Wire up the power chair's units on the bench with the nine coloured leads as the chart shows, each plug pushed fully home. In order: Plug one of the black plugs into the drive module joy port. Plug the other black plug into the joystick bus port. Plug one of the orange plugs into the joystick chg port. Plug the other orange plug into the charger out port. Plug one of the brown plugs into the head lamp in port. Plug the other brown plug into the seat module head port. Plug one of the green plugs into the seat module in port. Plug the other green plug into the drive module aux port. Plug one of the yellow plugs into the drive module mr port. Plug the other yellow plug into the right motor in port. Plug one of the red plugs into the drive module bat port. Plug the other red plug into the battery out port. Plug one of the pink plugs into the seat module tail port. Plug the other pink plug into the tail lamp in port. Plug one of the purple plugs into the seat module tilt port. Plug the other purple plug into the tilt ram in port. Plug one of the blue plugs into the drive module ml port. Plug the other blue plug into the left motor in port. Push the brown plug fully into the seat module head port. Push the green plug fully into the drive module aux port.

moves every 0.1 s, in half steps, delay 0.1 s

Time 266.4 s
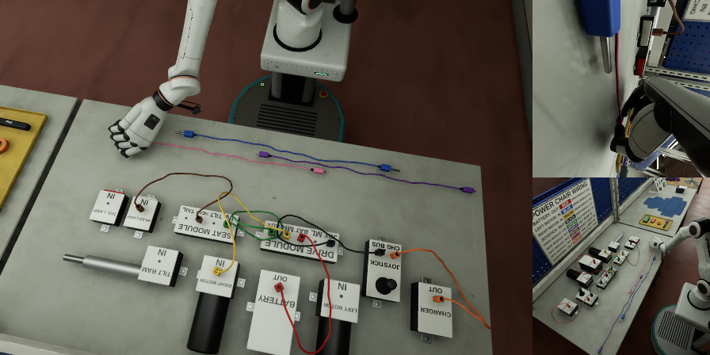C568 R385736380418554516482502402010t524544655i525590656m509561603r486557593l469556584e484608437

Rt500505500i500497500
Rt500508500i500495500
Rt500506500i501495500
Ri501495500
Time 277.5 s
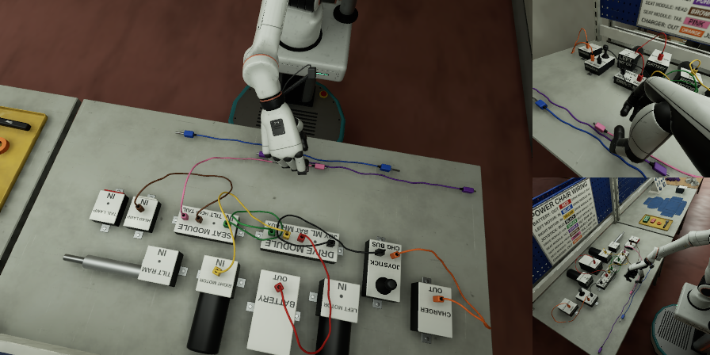C568 R530721354543590500500500400011t524543654i525590657m509562605r486558594l470556584e521589454

R509528506
R502512502500500500500
R500500502
hold
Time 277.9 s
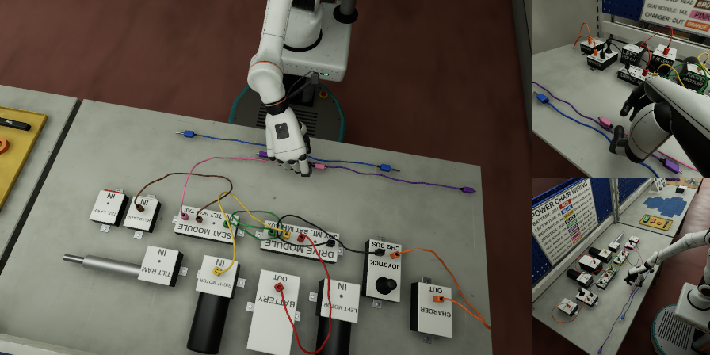C568 R531725355543590500500500400011t524543654i525590657m509562605r486558594l470556584e520590451

hold
R506500499
R517506497
R530516494500502502500
R534524493498504502500
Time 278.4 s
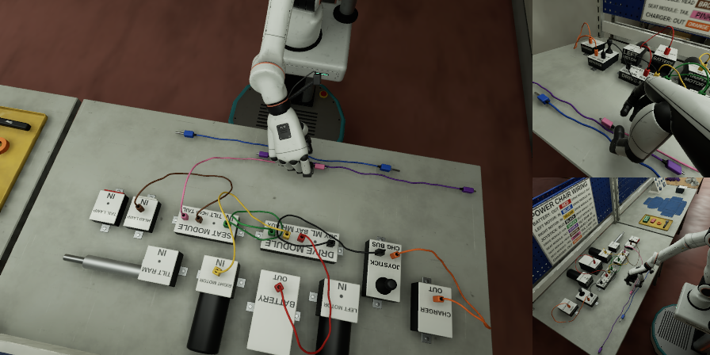C568 R534726354543590500500500400011t524543654i525590657m509562605r486558594l470556584e521590450

R531528496
R523532497
R513532499
R504524499
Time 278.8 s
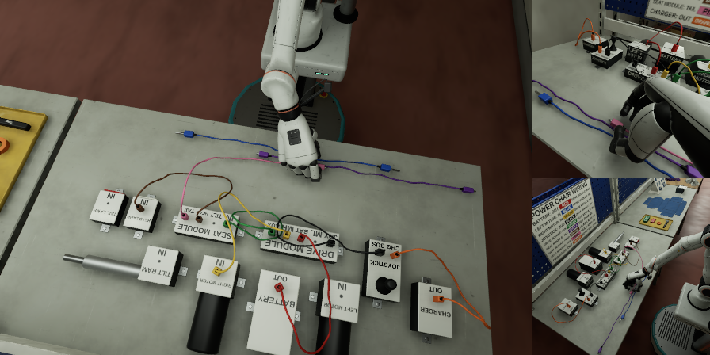C568 R540733353542591499498500400011t524543654i525590657m509562605r486558594l470556584e521593444

R500512500
R500502502
hold
hold
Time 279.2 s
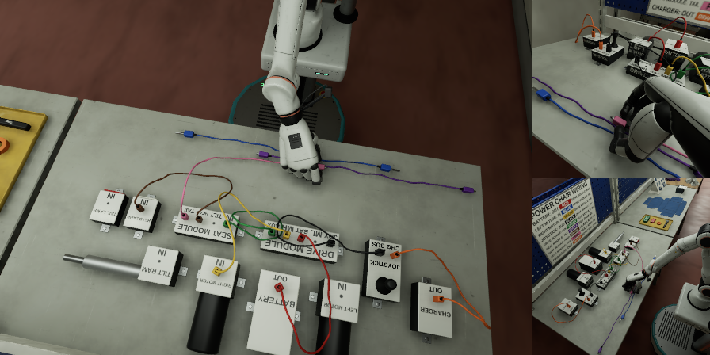C568 R541736353542591499498500400011t524543654i525590657m509562605r486558594l470556584e521593442

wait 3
R498500502
hold
hold
Rt500501500i500498500
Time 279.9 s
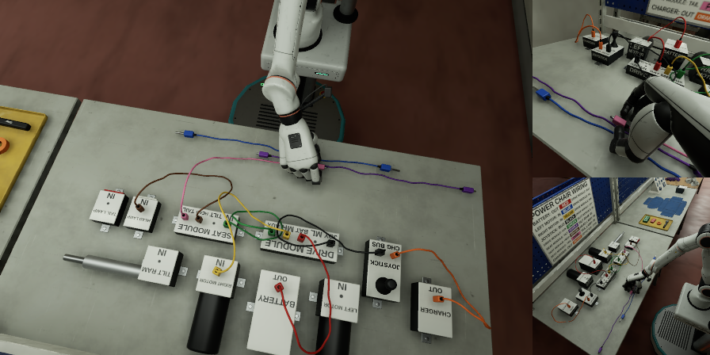C568 R540736353542591499498500400010t524544654i525589657m509562605r486558594l470556584e521593442

Ri500499499
Rt500505498i500494497m500500498r500500498l500500499
Rt500503500i500497500m500500501r500499500l500499500
Rt500503499i500497499m500500499r500500499
Rt500498501i500501501m500500501r500500501l501500501
Rt500499500i500499500
Rt501505498i501494498m500500498r500500498l501501498
Rt500500501i500500501m500500501r500500501l501500500
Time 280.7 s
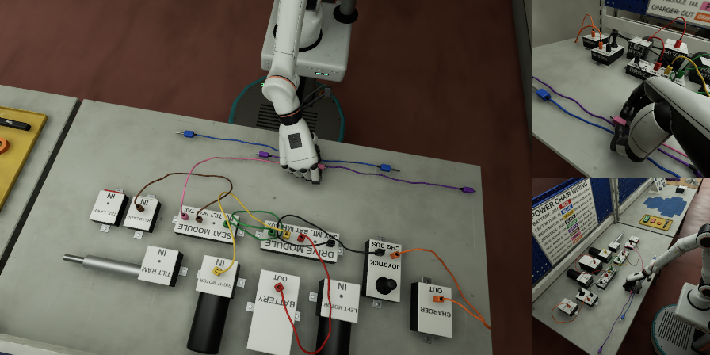C568 R540736353542591499498500400006t524546654i525586656m509561605r486557594l470556585e521593442

Rt500505499i500497499m500500499r500500499l500500499
Rt499499502i499502502m500500502r500500501l500500501
R500502502i500501501
R500506502t500498501r500500501
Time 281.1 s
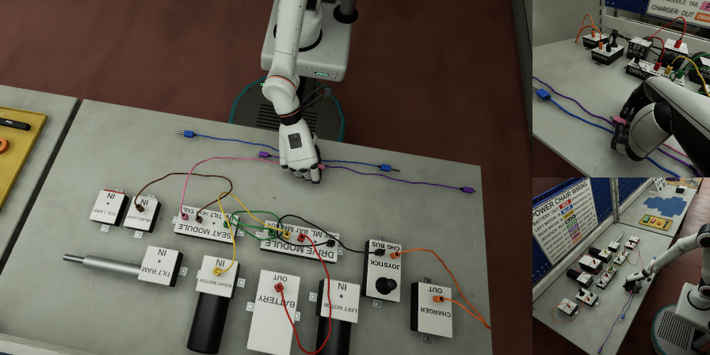C568 R540736353542591499498499400003t524549654i525585657m509561605r486557593l470556584e521593442

hold
hold
Rt500501501i500498500
Rt500505501i500494500
hold
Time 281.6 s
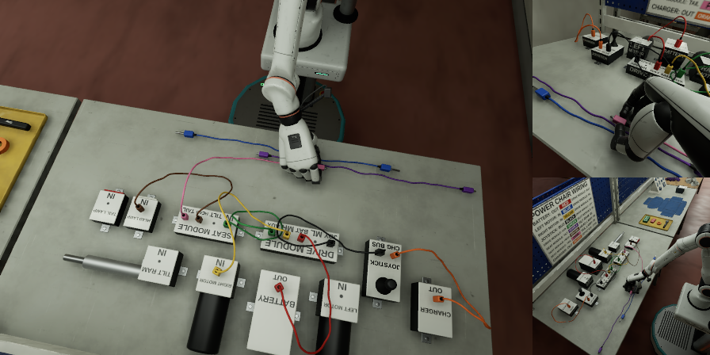C568 R540737353542591499498500400003t525549654i526585657m509561605r486557594l470556584e521593441

Rt500501500i500498499
Rt501508496i502492495m500500497r500500498l501500498
Rt501514493i503485492m500499495r500500496l501500496
Rt501517492i503483491r500500496
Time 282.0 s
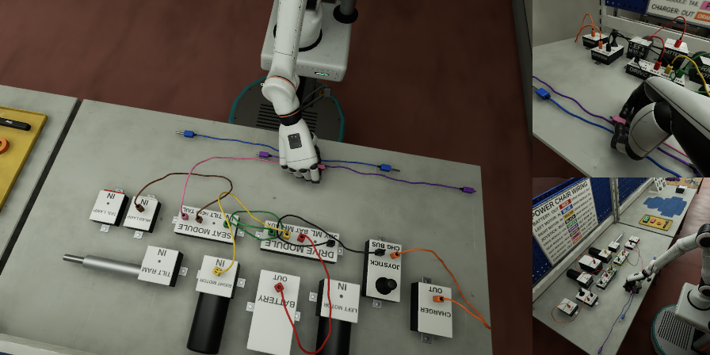C568 R540737353542591499498500400000t525551654i526582657m509561604r486557593l470556583e521594441

Rm500500495r500500496l501501496
Rm500500495r500500496l501501496
Rr500501496
Rm500500496r500501496l500501497
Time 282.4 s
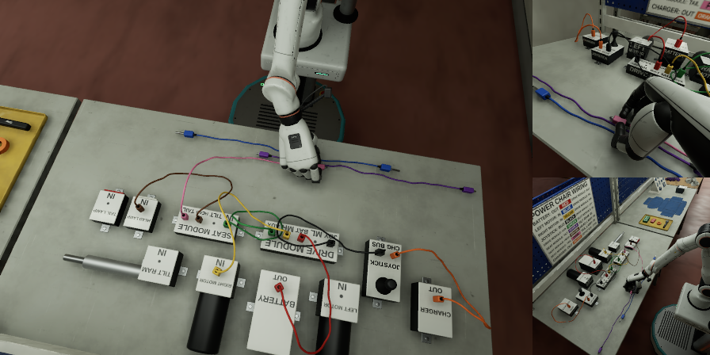C568 R540737353542591499498500400000t525551654i526582657m509561597r486557587l470557578e521594441

Rm500500496r500501496l500501497
R495488503498502502500
R486470507496504501500m500501497r499501496l500501497
R466458515494508501500
